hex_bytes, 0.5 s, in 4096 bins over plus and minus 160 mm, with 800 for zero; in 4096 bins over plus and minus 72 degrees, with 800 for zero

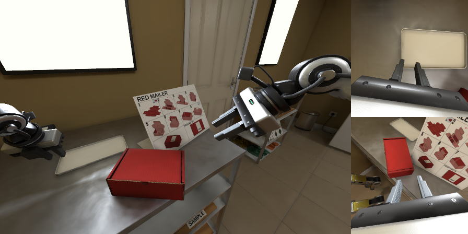R 122 174 284, -62 73 30, 11 -30 95, 40. L -441 310 328, -17 90 40, 92 0 38, 28. Base. Camera 1258, 0 43 90, 100 0 0

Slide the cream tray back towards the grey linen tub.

800800800800800800A3A85B7098C085C81673EBDF800800800
